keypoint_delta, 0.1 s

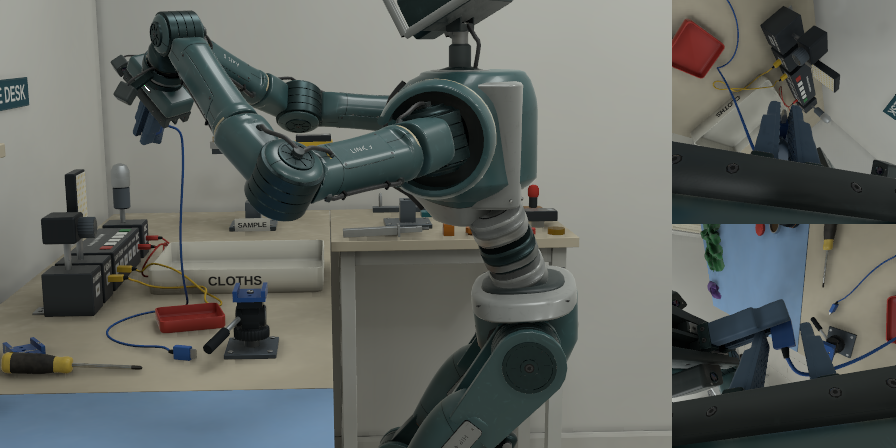R -286 124 1534, -7 67 -74, -27 70 66, 34. L -304 131 1515, -38 72 58, -61 -66 44, 10. Base. Camera 466, 0 18 98, 100 2 0

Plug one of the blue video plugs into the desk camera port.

R500500501491524522509477478 L500500500506507496494494504 B500500500
